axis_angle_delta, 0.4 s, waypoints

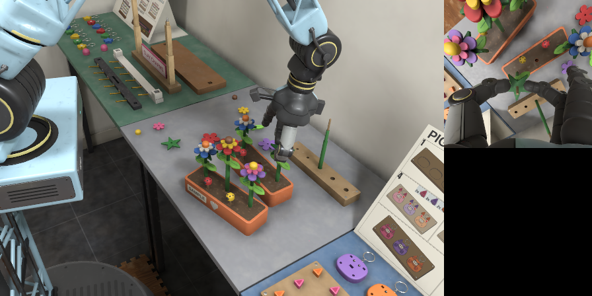R 621 2 151, -15 6 -99, 33 94 1, 24, tips 0 -26 158, 30 103 173, 0 21 160, -30 101 173. Camera 276 -736 794, 21 75 -63, 97 -25 2

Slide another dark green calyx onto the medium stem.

position: 0.0 0.0 0.0; gripper: 2.6; thumb: 0.0 -0.1 0.0; index: 0.0 0.0 0.0; middle: 0.0 0.1 0.0; ring: 0.0 0.0 0.0
